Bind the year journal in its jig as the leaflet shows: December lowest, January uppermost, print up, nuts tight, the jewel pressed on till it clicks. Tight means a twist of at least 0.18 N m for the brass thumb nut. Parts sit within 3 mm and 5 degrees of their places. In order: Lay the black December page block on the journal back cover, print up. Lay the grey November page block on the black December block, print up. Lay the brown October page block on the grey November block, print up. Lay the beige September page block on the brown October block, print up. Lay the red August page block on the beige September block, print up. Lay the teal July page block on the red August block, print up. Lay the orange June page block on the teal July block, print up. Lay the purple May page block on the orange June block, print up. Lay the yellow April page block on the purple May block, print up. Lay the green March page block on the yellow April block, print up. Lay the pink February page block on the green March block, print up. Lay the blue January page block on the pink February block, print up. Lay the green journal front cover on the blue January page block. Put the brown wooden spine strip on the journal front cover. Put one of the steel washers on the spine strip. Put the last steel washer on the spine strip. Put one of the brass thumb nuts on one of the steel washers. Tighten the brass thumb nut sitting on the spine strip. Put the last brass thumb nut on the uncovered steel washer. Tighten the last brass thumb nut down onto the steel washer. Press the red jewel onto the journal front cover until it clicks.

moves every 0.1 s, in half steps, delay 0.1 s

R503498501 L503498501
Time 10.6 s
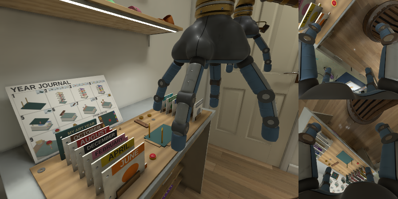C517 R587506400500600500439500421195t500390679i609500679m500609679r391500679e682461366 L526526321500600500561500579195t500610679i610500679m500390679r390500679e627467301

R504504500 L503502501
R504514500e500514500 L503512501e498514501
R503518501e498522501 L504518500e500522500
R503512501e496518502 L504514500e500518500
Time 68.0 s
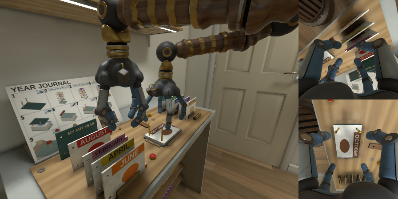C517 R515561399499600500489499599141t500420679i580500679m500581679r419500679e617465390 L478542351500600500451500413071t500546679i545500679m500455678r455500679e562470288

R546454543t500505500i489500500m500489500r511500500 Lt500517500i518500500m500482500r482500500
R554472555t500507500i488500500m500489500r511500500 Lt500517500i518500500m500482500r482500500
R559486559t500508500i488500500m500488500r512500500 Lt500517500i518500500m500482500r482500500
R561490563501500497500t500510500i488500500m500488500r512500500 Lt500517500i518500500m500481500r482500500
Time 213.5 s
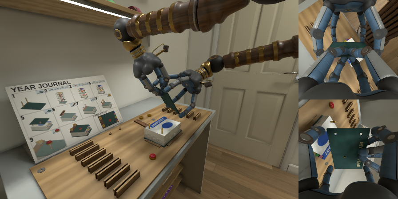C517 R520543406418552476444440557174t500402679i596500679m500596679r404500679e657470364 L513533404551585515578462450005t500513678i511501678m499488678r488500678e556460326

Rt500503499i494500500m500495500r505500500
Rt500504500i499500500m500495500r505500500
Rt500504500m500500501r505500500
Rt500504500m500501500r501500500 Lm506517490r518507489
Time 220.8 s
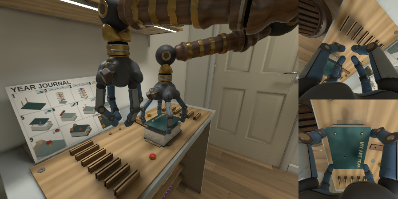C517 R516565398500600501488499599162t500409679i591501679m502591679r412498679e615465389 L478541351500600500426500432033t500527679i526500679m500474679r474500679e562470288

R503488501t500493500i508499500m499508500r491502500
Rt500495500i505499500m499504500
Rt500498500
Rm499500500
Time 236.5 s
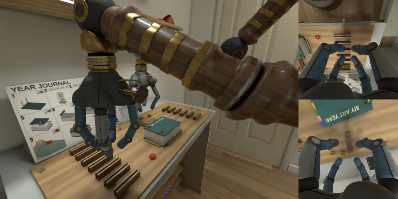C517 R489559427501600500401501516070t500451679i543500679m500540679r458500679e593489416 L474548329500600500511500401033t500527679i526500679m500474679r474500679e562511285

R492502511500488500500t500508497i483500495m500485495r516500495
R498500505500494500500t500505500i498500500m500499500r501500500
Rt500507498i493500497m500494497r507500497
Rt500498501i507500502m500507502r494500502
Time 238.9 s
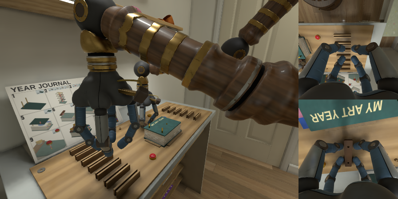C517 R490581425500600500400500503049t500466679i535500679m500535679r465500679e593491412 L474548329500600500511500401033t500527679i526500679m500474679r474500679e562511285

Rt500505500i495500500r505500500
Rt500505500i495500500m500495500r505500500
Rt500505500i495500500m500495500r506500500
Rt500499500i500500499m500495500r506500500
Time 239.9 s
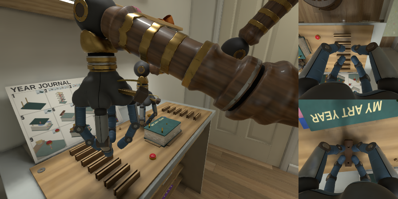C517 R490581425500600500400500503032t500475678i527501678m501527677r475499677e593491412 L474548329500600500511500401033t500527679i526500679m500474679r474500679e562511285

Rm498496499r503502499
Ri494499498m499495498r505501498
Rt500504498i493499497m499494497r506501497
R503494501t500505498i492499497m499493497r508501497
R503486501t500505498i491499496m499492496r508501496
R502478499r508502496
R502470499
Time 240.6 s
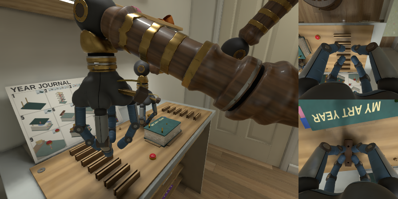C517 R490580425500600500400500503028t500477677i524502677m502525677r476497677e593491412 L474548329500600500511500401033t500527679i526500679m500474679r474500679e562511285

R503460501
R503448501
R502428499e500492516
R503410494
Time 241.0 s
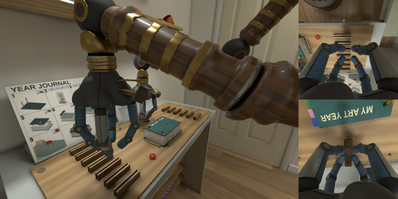C517 R490572425499600500400499503027t500477677i523503677m503524676r477497677e595491413 L474548329500600500511500401033t500527679i526500679m500474679r474500679e562511285

R510412472499498498500
R517428443499494498500
R522458418499492498500
R526488404501490497500
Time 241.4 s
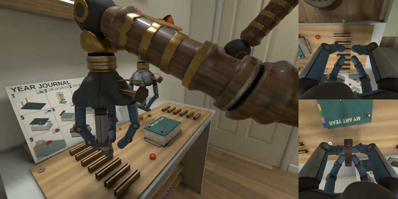C517 R492554419499600500400499501027t500477677i523503677m503524676r477497677e597492413 L474548330500600500511500401033t500527679i526500679m500474679r474500679e562511285

R528506399501490497500
R529516398499490498500
R527522406499490498500
R524526414499492498500
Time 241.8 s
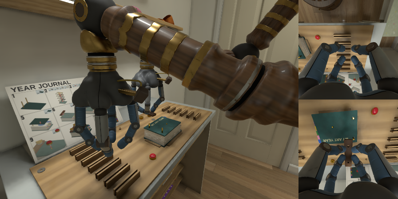C517 R497554397500600500400500494027t500477677i523503677m503524676r477497677e601497405 L474548329500600500511500401033t500527679i526500679m500474679r474500679e562511285

R520522435498494501500
R512514459498496501500
R508508482
R505502493
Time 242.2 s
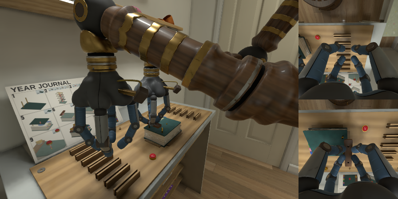C517 R501558383500600500401500489027t500477677i523503677m503524676r477497677e603500399 L474548329500600500511500401033t500527679i526500679m500474679r474500679e562511285

hold
R504498498500498500500
hold
R503498501
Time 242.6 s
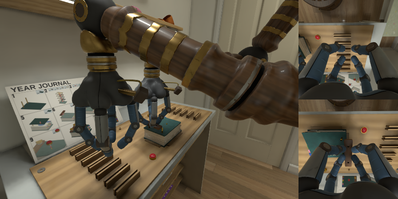C517 R502559382500600500401500489027t500477677i523503677m503524676r477497677e604500399 L474548329500600500511500401033t500527679i526500679m500474679r474500679e562511285

R504498503
R518502508
R530504513499500498500e522510504
R532506513e522508504
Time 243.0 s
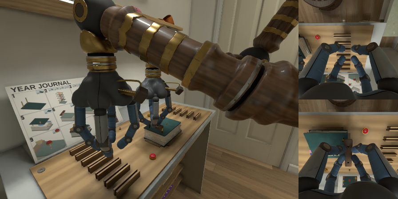C517 R504560383501600500401501488027t500477677i523503677m503524676r477497677e605501399 L473548329500600500511500401033t500527679i526500679m500474679r474500679e562511285

R524506510
R514508504
R505512502
R503514501
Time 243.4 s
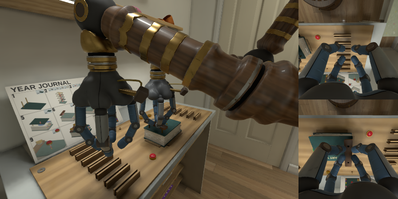C517 R508561384501600499401501488027t500477677i523503677m503524676r477497677e609503399 L474548329500600500511500401033t500527679i526500679m500474679r474500679e562511285

R503516501
R503520501
R503522501
R503512501
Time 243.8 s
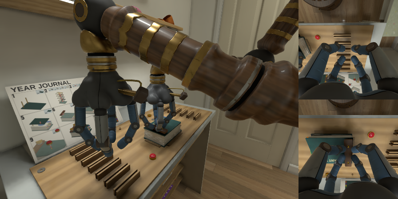C517 R508566384502600500401502488027t500477677i523503677m503524676r477497677e610503398 L474548329500600500511500401033t500527679i526500679m500474679r474500679e562511285

hold
hold
Rt500502498i495497497m497496498r505503497
Rt500496500i502497500m497502500r498503500
Rt500490502i510497502m497509503r490503502
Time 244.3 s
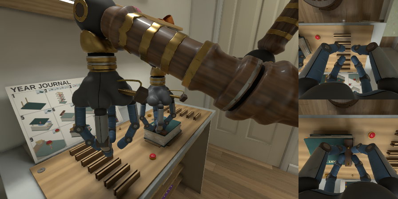C517 R508567384501600500401501488027t500477677i523503677m503524676r477497677e610503398 L474548329500600500511500401033t500527679i526500679m500474679r474500679e562511285

Rt500488503i512497503m497512503r488503503
Ri510499502r490501502
hold
Rt500499500
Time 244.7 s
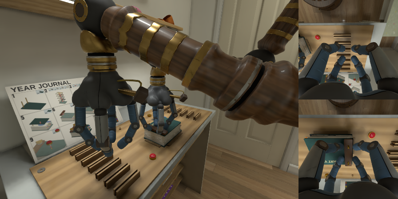C517 R508567385501600500401501488049t500466679i534500679m500534679r466500679e610503398 L474548329500600500511500401033t500527679i526500679m500474679r474500679e562511285

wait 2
R502496499
R502492499
R503488501
R503474501
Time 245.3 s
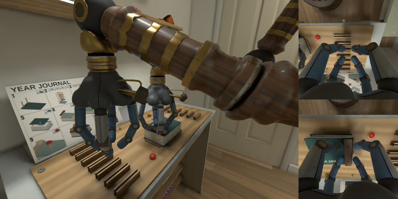C517 R507566384501600500401501488051t500465679i536500679m500536679r464500679e610503398 L474548329500600500511500401033t500527679i526500679m500474679r474500679e562511285

R503452501
R503454501
R502476499
hold
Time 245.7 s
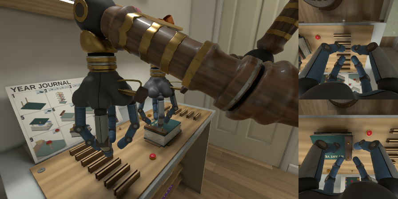C517 R507558385501600500401501488052t500465679i536500679m500536679r464500679e609503399 L474548329500600500511500401033t500527679i526500679m500474679r474500679e562511285

hold
hold
Rt500496501i506500502m500503501r494500502
Rt500478505i525500505m500521505r470500507
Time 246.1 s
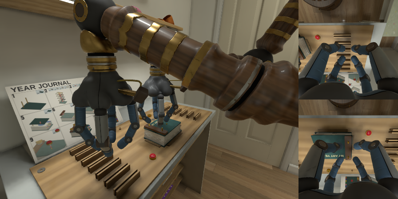C517 R507558384501600500401501488052t500464679i536500679m500536679r464500679e609502399 L474548329500600500511500401033t500527679i526500679m500474679r474500679e562511285

Rt500453506i573500500m500547506r439500503
Rt500441500i595500482m500557500r416500487
Rt500452494i576500475m500552494r431500480
Rt500473494i539500478r457500480
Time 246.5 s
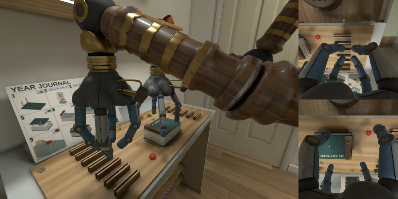C517 R507558384501600500401501488159t500408684i620500676m500587684r390500679e609502399 L474548329500600500511500401033t500527679i526500679m500474679r474500679e562511285

Ri514500489r477500484
Rt500496499i506500495r486500489
Ri504500497
hold
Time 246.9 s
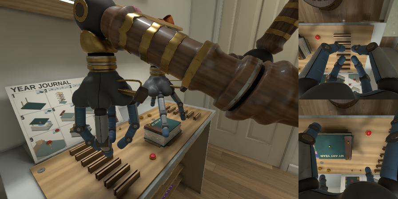C517 R507558384501600500401501488195t500390679i644500659m500609679r356500659e609502399 L474548329500600500511500401033t500527679i526500679m500474679r474500679e562511285

R503498505t500509500m500494500
R504498512500496500500t500513500m500489500
R501496520500490500500t500511500m500488500
R501496527500486500500t500508500m500489500
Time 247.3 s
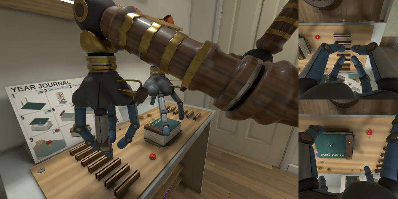C517 R508558386501600500401501486180t500401679i645500659m500600679r354500657e609502399 L474548329500600500511500401033t500527679i526500679m500474679r474500679e562511285

R502496533500484500500t500505500m500489500
R503494539500482500500t500505500m500489500
R501494545500480500500t500506500m500489500
R500494547501478502500t500507500m500489500
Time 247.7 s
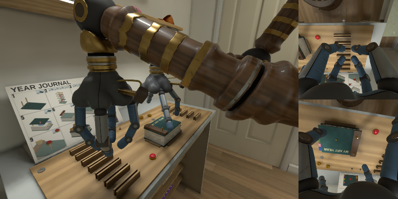C517 R507557394502600500404501473158t500409679i645500659m500587679r354500657e609502402 L474548329500600500511500401033t500527679i526500679m500474679r474500679e562511285

R500494550501476502500t500508500m500489500
R501492549500476500500t500508500m500489500
R502494551500476500500t500508500m500488500
R501496552500476500500t500508500m500488500
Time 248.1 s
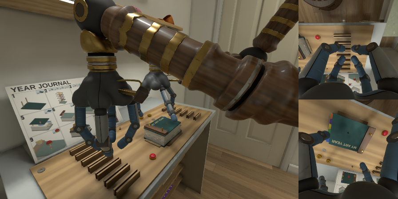C517 R507556405501600500410501456135t500419679i645500659m500573679r354500657e609500407 L474548329500600500511500401033t500527679i526500679m500474679r474500679e562511285

R500498550500476500500t500508500m500488500
R501500549501478502500t500508500m500488500
R501502549501478502500t500508500m500488500e499488532
R501504549500476500500t500511500m500487500
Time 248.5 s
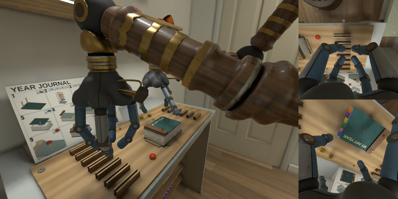C517 R506556416501600500420501440109t500429679i645500659m500558679r354500657e610499412 L474548329500600500511500401033t500527679i526500679m500474679r474500679e562511285

R500508550500476500500t500512499m500487497
R500510547500478500500t500513500m500487492
R500512547501478502500t500513500m500489489
R499514546501478502500t500512499m500488487
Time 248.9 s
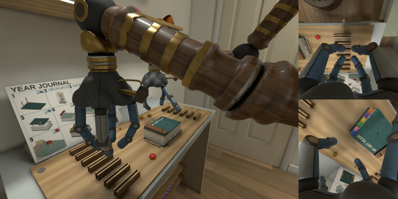C517 R506558427501600500432501427077t500445679i645500659m500541673r354500657e609496419 L474548329500600500511500401033t500527679i526500679m500474679r474500679e562511285

R502514542500480500500t500513492m500489491
R503514539500482500500t500512489m500490496
R500512534501484502500t500510488m500497499
R501510527501486502500t500512491m500496500
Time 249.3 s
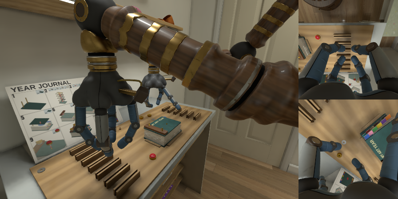C517 R506562436501600500444501417047t500462670i645500659m500528663r354500657e609494423 L474548329500600500511500401033t500527679i526500679m500474679r474500679e562511285

R501508520500490500500t500510495
R502506512500494500500t500507498
R502502508t500497502m500497498r501500501
R502498504501498502500t500498500i498500501m500490494r503500503
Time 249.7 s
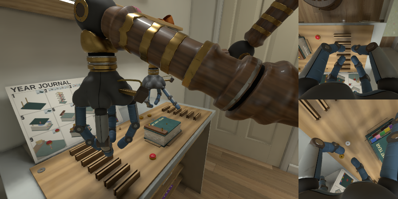C517 R505564440501600500450500413033t500473663i645500659m500526663r354500657e609492425 L474548330500600500511500401033t500527679i526500679m500474679r474500679e562511285

R501498502t500498499i501500499m500501500r500501500
R503498501500500500500t500504499m500503502r499500499
Ri503500497
Ri504500496
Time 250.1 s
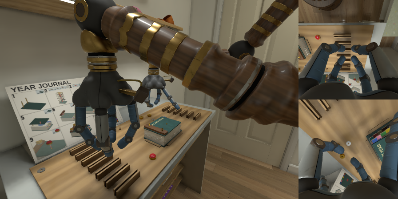C517 R505564441500600500451500413033t500472663i643500660m500524662r355500659e609492425 L474548329500600500511500401033t500527679i526500679m500474679r474500679e562511285

Ri504500496
R502510499t500501500
R503528496
R503550496
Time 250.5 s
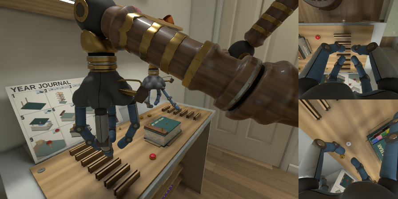C517 R505566441501600500451500413031t500474663i642500661m500525663r355500659e609492425 L474548329500600500511500401033t500527679i526500679m500474679r474500679e562511285

R501566497
R501568497
R501556497
R504542498
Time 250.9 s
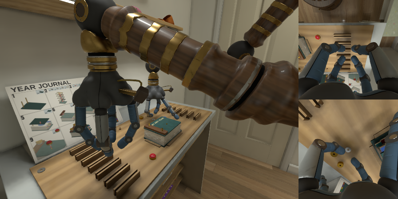C517 R505580440501600500451500413031t500474663i642500661m500525663r355500659e607493423 L474548330500600500511500401033t500527679i526500679m500474679r474500679e562511285

R504530498
R502520499
R502510499
R502504499
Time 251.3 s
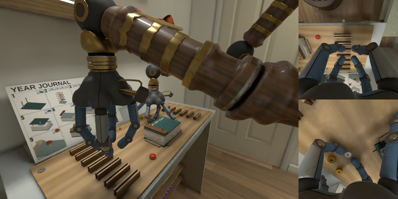C517 R505586440501600500451500413031t500475663i642500661m500525663r355500659e605493422 L474548329500600500511500401033t500527679i526500679m500474679r474500679e562511285

hold
hold
Rt500505500i503500497m500496500
hold
Rm500496500
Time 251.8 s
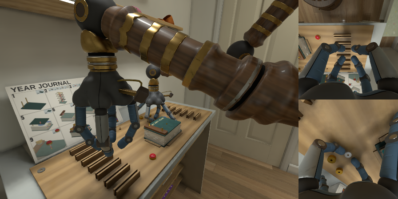C517 R505586440500600500451500413029t500476663i642500661m500525662r355500659e605493422 L474548329500600500511500401033t500527679i526500679m500474679r474500679e562511285

Rt500504501i504500496m500496501
Rt500504501m500496501
Rt500504500m500496500
Rt500505500m500495500
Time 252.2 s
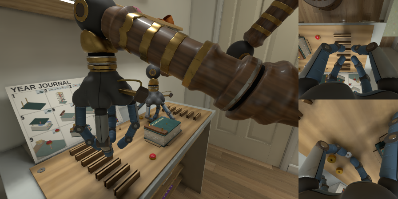C517 R505586440500600500451500413018t500482663i641500662m500520663r355500659e605493422 L474548329500600500511500401033t500527679i526500679m500474679r474500679e562511285

Rt500505500m500495500
Rt500500499m500499499r499500499
Rt500502497i502500498m500496496r501500501
Ri498500502m500495496r506500505
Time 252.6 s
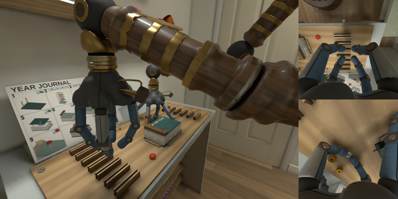C517 R505586440500600500451500413014t500484664i641500662m500518664r355500659e605493422 L474548329500600500511500401033t500527679i526500679m500474679r474500679e562511285

Rt500503498i496500503r508500506
Ri495500504r508500506
Ri494500504r508500506
Ri494500505r508500505
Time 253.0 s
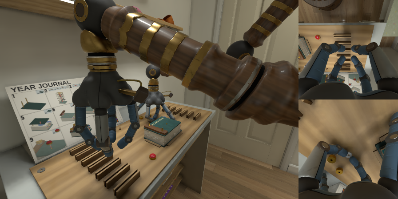C517 R505586440501600500451500413015t500484662i639500664m500518662r364500665e605493422 L474548329500600500511500401033t500527679i526500679m500474679r474500679e562511285

R504498500r507500505
R504490500i492500505r505500503
R502482499i495500504m499495497r505500503
R502474499i495500503r503500501
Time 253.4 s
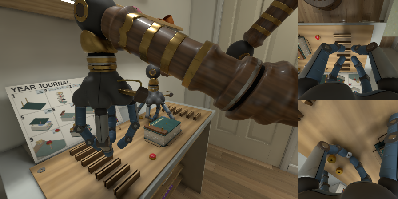C517 R505585440501600500451500413014t500484662i634500667m501518662r372500671e606493422 L474548329500600500511500401033t500527679i526500679m500474679r474500679e562511285

R502466499i496500502r503500501
R502460499i500499500r503500501
R502446499r503500502e504494516
R502426499e505492518
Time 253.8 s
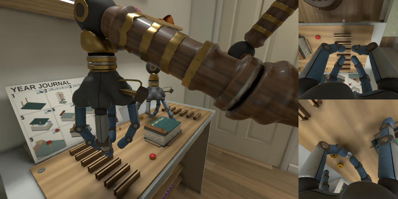C517 R505578440500600500451500413014t500484663i625500674m501518662r377500673e607493423 L474548329500600500511500401033t500527679i526500679m500474679r474500679e562511285

R499414489e500492513
R496416468500502500500e492492506
R492436443499504498500
R487464421499506498500
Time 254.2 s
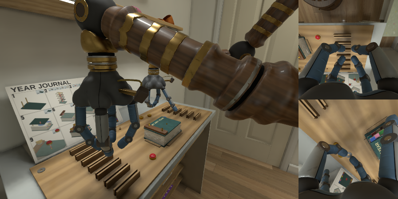C517 R505561437499600500450500413014t500484663i631500670m501518662r378500675e609493425 L474548330500600500511500401033t500527679i526500679m500474679r474500679e562511285

R482488407499508498500
R482500403499510498500
R485508404500510500500
R486512406500508500500
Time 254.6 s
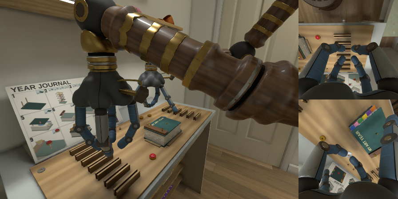C517 R501557418500600500445500417014t500484663i631500670m501518662r379500675e605494419 L474548329500600500511500401033t500527679i526500679m500474679r474500679e562511285

R486516410498508501500
R487520416498506501500
R491520432500506500500
R493514454
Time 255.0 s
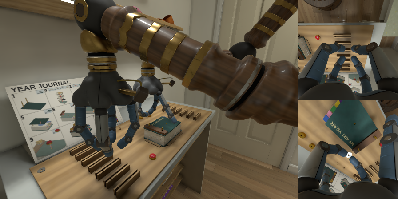C517 R497561399501600500440500420014t500484663i631500670m501518662r379500675e601495411 L474548329500600500511500401033t500527679i526500679m500474679r474500679e562511285

R497508474498502501500
R501502488
hold
hold
